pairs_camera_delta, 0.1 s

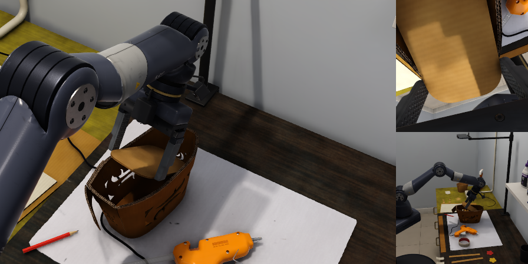R -104 45 1111, -35 88 32, 79 46 -41, 95. Camera 995, 6 -69 -72

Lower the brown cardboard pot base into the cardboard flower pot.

position x=+0 y=+7 z=+6 grip=-2
